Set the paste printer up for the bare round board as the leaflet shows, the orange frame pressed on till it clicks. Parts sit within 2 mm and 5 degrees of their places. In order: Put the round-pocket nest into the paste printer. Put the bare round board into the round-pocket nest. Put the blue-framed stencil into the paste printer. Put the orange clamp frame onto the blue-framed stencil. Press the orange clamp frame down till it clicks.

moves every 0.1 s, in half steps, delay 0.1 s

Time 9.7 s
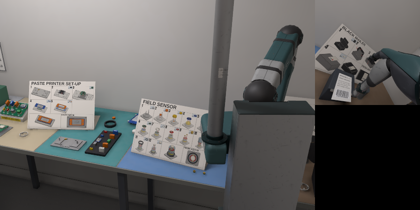C526 R641706604525588541553452570096t515488623i521606624m504606625e633590585

hold
Rm500498500
Ri498500500m500481499
Ri496500500m500456485
Ri495500500m501445462
Rm502460457
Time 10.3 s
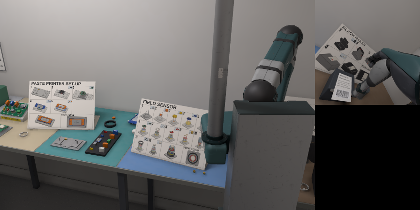C526 R641706604525588541553452570080t515488623i517606624m504560609e633590585

Ri498500500m502483470
hold
Rm500499493
Rt500501500i500499500m500500495
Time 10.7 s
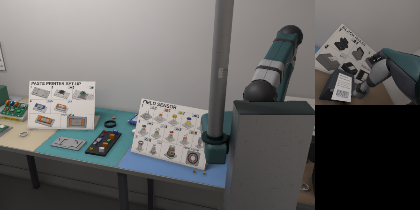C526 R641706604525588541553452570072t515488623i516605624m506543578e633590585

R497498519498498504500t500512501i500489501
R490496547496492507500t500513501i500487501
R482496572493488512500t500510501i500491501
R474496590490486515500t500514501i500486501m500500498
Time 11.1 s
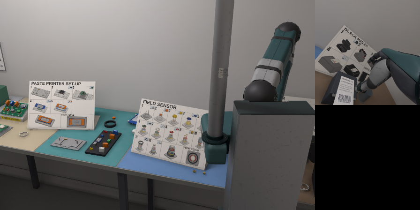C526 R640706611520589540552456573054t515499624i516593625m506544575e630587585

R466498600489486517500t500505500i500496500m500500499
R459502601490486515500t500516500i500484500m500500499
R452506597488486514500t500501500i499500500m500500501
R447510594486486513500t500496500i500504500
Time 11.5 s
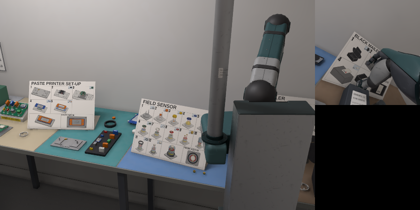C526 R631707635504594533547469583034t515513625i515580626m506544573e616578586

R445516593487486511500
R446522591487488511500
R444528588490490510500
R441532584490490510500
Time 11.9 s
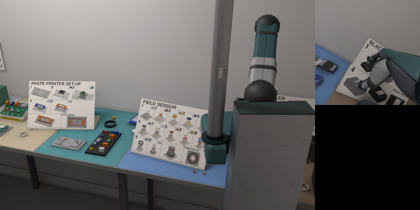C526 R619712655493597524541481589045t515505625i516588626m506544574e608582591

R439538579489490508500
R438544573489490508500
R438554569490492506500
R439560563490492506500
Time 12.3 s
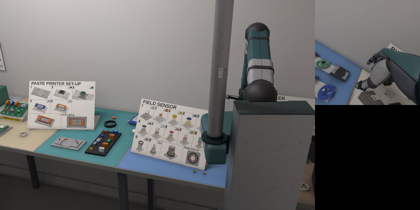C526 R606722671486598514536492593046t515505625i516588626m506544574e601593599

R444568554493494505500
R452576542494494503500
R469576529496496503500
R483568516499498502500
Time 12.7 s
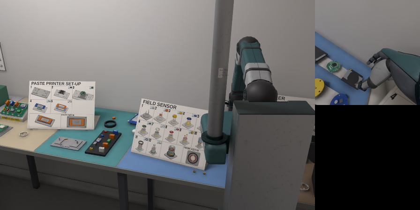C526 R596738681483598508532498595046t515505625i516588626m506544574e596610605

R493554505
R497540501
R500526500
R500516500
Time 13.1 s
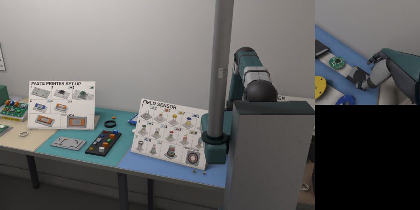C526 R595747681482598508531498595046t515505625i516588626m506544574e596620606

R501508498
hold
hold
hold
hold
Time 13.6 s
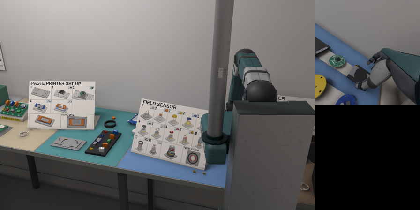C526 R595748681482598508531498595046t515505625i516588626m506544574e596620606

R500512500
R500526500
R500532500
R500528500
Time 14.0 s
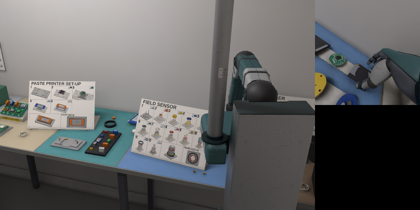C526 R595752681482598508531498595046t515505625i516588626m506544574e596623606

R500520500
R500512500
R500508500
hold
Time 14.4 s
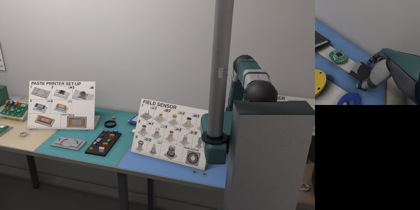C526 R595756681482598508531498595046t515505625i516588626m506544574e596628606

hold
hold
Rt500510500i500490500
hold
Rt500509499
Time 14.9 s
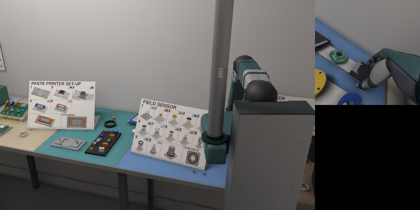C526 R595756681482598508531498595036t515511625i515581626m506544574e596628606

Rt500501499i500498499
Rt500508499i500491499m500500497
Rt501515499i501484498
R500488500t501516499i501484498m500500497
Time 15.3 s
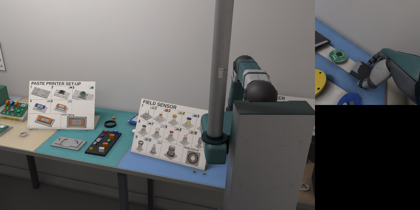C526 R595756681482598508531498595035t515511624i515580625m506544573e596628606

R500470500t502520497i502481497m500500497
R498446499t501520497m500500497
R495424497t501520497i502480497m500500497
R488408498500498500500m500500497
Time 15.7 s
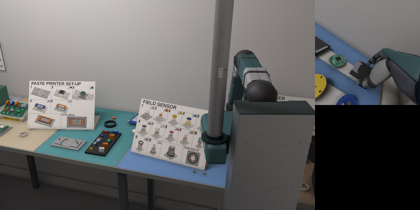C526 R595745681482598508531498595034t515513624i515580625m506544568e595617606

R474402497498494499500
R462404495498492499500m500500497
R452406492500492500500
R442412489499490502500m500500497
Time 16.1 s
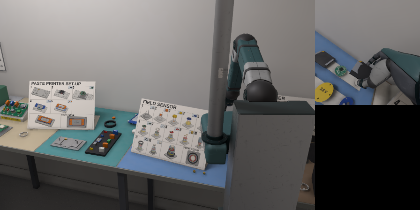C526 R587724680482598508527497596034t515513624i515580625m506544565e591598602

R434418487497488501500
R426424485498486499500
R421430482500486500500m500501499
R417436478500486500500
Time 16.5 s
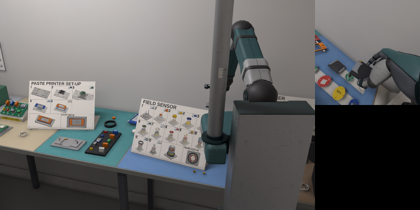C526 R572707677482598506517498599034t515513624i515580625m506544563e584584595

R414440474499484502500
R411444470500484500500
R409450467500482500500
R407456461500482500500
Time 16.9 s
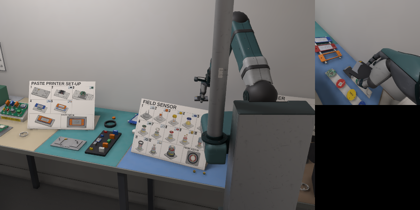C526 R554695671481598503505497600035t515513624i515580625m506545562e576575587

R408458460499482502500
R408462455497482501500
R408466451497482501500
R409470446500480500500
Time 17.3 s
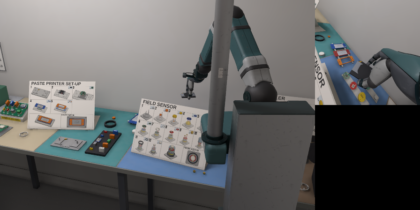C526 R534686662481598500491498600035t515513624i515580625m506545562e569568580

R411472443500480500500
R412476439499480502500
R414480436499480502500
R416484432500480500500
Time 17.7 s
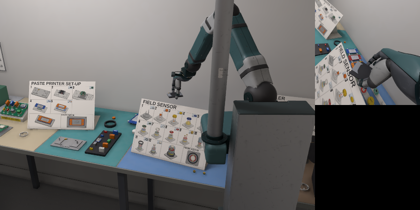C526 R518682651481598498478498598035t515513624i515580625m506545562e564565574

R418484429500480500500
R420488425499480502500
R424492422499480502500
R434494428500482500500
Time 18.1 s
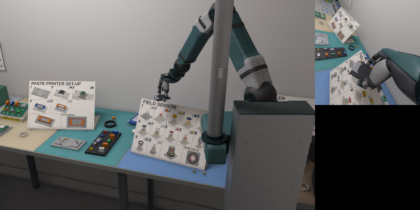C526 R499679634482598495462498592035t515513624i515580625m506545562e557561565

R450498441500486500500
R467498460499490502500
R484500480
hold
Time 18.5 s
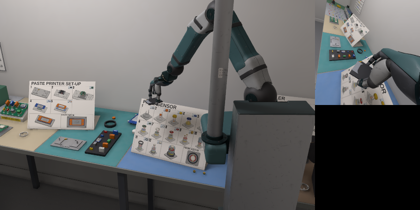C526 R492678625482598493455498589035t515513624i515580625m506545562e554561562

hold
hold
B500500498
B500500493
B500500485
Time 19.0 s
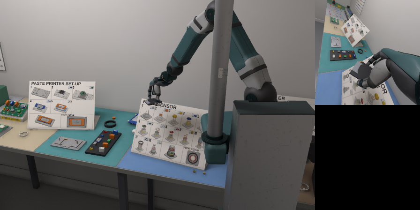C526 R491678625482598493455498589035t515513624i515580625m506545562e554561562

B500500477
R504498502 B500500469
B500500462
R502500501500500500500 B500500455
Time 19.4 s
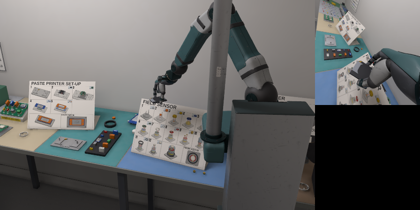C526 R501678633481598495462498593035t515513624i515580625m506545562e560561565

B500500448
B500500442
B500500437
B500500432
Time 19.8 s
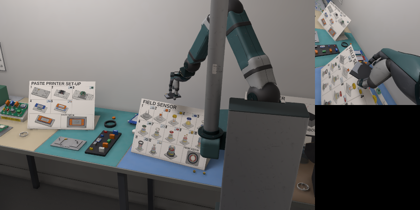C526 R523678645481598498478498597035t515513624i515580625m506545562e570561569

R503498499 B500500428
B500500425
R502500501 B500500422
R502500501 B500500419
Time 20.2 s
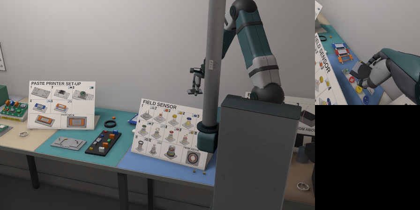C526 R555678656481598502500498600035t515513624i515580625m506545562e585561571

B500500417
B500500417
B500500417
B500500418
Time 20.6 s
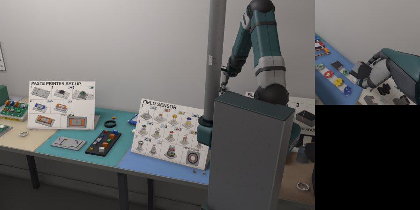C526 R594678660482598507525498597035t515513624i515580625m506545562e601561570

B500500420
B500500422
B500500425
B500500429
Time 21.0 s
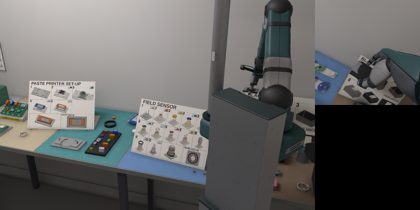C526 R626678655484598511545498589035t515513624i515580625m506545562e613561567

B500500434
B500500439
B500500445
R498500499 B500500451
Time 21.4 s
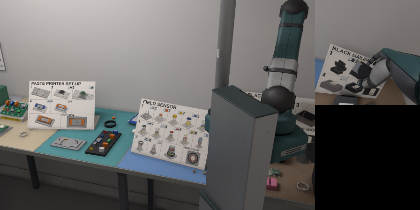C526 R656678644486598514562498578035t515513624i515580625m506545562e624561561

B500500457
B500500464
B500500472
R500498500 B500500480
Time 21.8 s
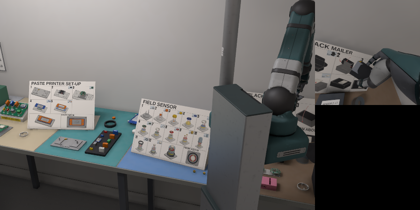C526 R675678633488598516573498569035t515513624i515580625m506545562e632561555

B500500487
R499500502
B498500499
B493500500
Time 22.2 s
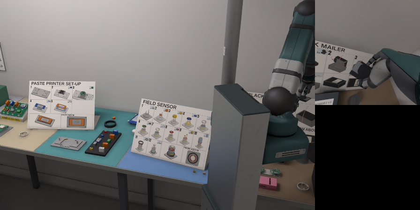C526 R679678631489598516575498566035t515513624i515580625m506545562e633561554

R498498499 B488500499
B483500498
B478500497
B474500496
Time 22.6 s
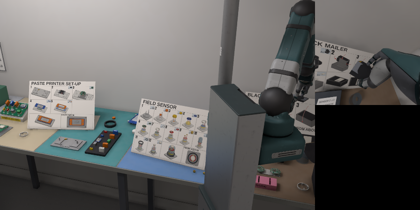C526 R674678629489598516575498566035t515513624i515580625m506545562e626561552

B470500495
B465500494
B460500493
B456500493
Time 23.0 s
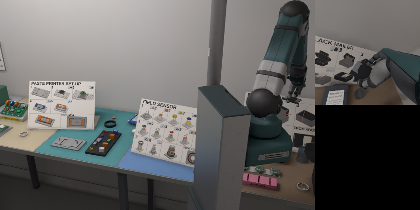C526 R662678625489598516576498565035t515513624i515580625m506545562e613561548

B452500492
B449501492
B446501491
B442500493
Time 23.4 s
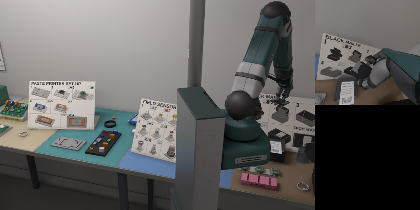C526 R646678619489598516578498563035t515513624i515580625m506545562e598561544

B439500493
B436501490
B434501488
B432501490
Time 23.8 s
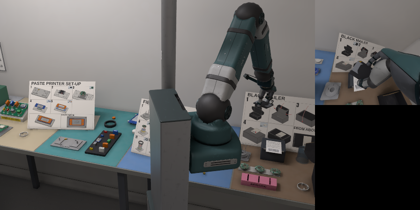C526 R620678611490598517580498561035t515513624i515580625m506545562e566561537

B430501491
B428501490
B427501490
B426501490
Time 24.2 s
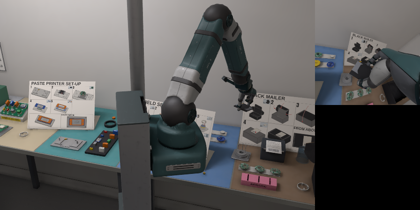C526 R593678604491598517581498558035t515513624i515580625m506545562e536561531

B426501490
B425501489
B425501489
B426501489
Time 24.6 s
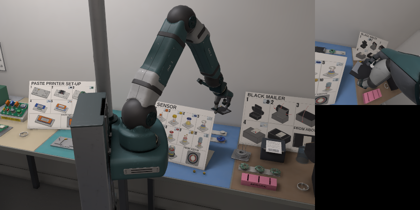C526 R568678598491598517583498556035t515513624i515580625m506545562e513561527

B427501490
B428501490
B429501490
B431501490
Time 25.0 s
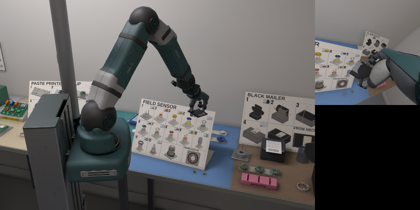C526 R537678591492598518585498552035t515513624i515580625m506545562e475561522

B433500491
B435500491
B437501490
B440501490
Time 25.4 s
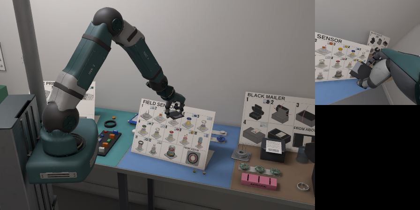C526 R510678587492598518587498550035t515513624i515580625m506545562e447561520

B443500492
B447500493
B450500492
B454500492
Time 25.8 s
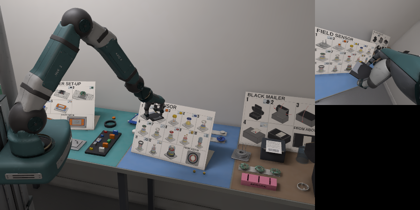C526 R488678584493598518588498548035t515513624i515580625m506545562e424561518

B458500493
B463500494
B467500495
B471500495
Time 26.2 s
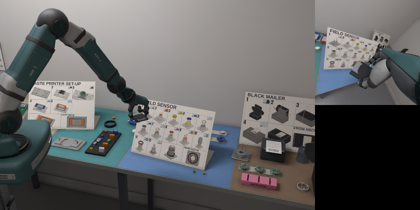C526 R472678582493598518589498546035t515513624i515580625m506545562e408561518

B476500496
B481500497
B485500497
B490500498
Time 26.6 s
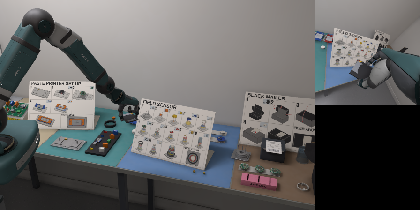C526 R464678581493598518589498545035t515513624i515580625m506545562e400561517

B495500499
hold
hold
hold
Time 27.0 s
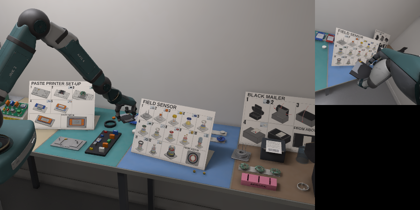C526 R462678580493598518589498545035t515513624i515580625m506545562e398561517

hold
R496502503
R489514521500496500500
R477530542500490500500
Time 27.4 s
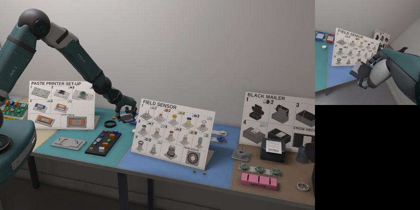C526 R461679581493598518589498545035t515513624i515580625m506545562e399561519

R465544561500486500500
R457552572500484500500
R451554574500482500500
R448554572500482500500
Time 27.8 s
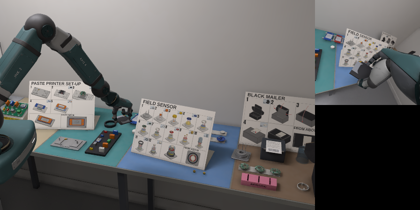C526 R454689595491598517584498555035t515513624i515580625m506545562e400569529

R444554570501484498500
R441554571501484498500
R438552569500484500500
R437552566500484500500
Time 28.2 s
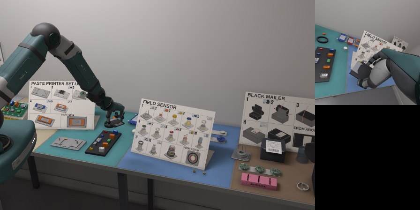C526 R442701610489598515576498565035t515513624i515580625m506545562e398579541

R434552564501484498500
R432550563501484498500
R428540561500482500500
R421528562500482500500
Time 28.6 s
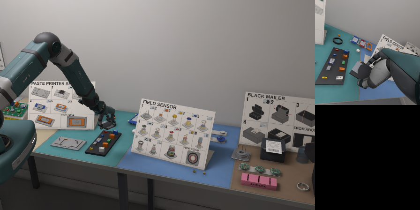C526 R430711622488598514568498573035t515513624i515580625m506545562e395587548

R417516562502482501500
R414512558502482501500
R413512555500482500500
R410518554500482500500
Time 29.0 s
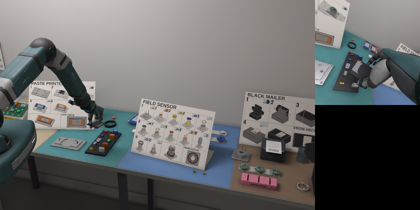C526 R411716637486598512556498583035t515513624i515580625m506545562e385595557

R409524551502482501500
R407532545500482500500
R410538540500484500500
R412544537502484501500
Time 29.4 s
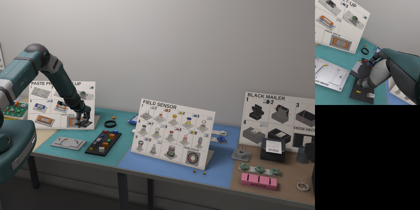C526 R392722648485598509544499590035t515513624i515580625m506545562e376604563

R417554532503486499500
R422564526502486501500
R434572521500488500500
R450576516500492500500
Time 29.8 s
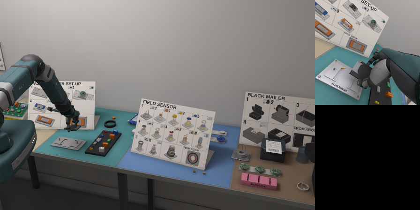C526 R376733655484598508536498593035t515513624i515580625m506545562e370614566

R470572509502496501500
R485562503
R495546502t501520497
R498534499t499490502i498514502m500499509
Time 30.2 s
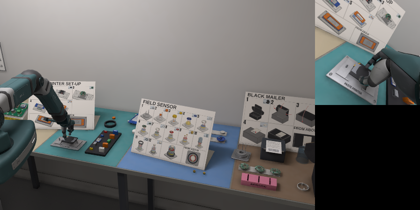C526 R369750657484598507532498595009t516529622i517562623m506545562e366633567

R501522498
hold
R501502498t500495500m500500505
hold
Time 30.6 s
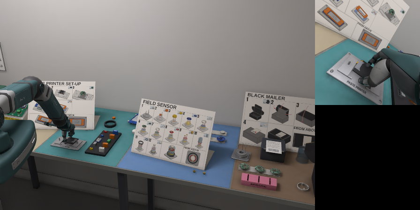C526 R369753657484598508532498595027t515518625i515576625m506544571e366636567

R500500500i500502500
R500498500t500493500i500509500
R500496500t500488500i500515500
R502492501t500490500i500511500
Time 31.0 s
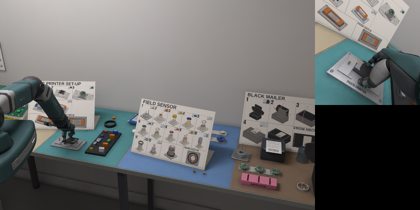C526 R369753657484598508532498595034t515513624i515582625m506544574e366636567

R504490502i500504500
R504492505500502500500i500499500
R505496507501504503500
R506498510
